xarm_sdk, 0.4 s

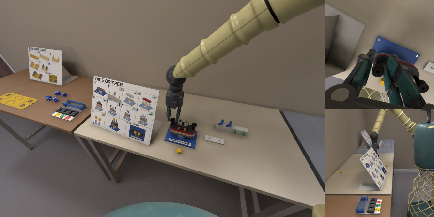R 631 -4 131, 0 0 -100, -11 -99 0, 29. Base. Camera 134 8 604, 76 7 -65, 9 -100 0
arm.set_servo_cartesian([630.5, -4.4, 130.6, 179.9, 0.1, -6.4])
arm.set_gripper_position(222)
base.move(0.0, 0.0, 0.0)

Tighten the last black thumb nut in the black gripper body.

arm.set_servo_cartesian([626.1, 10.8, 130.1, 179.8, 0.1, 48.0])
base.move(-0.1, 0.0, 0.0)
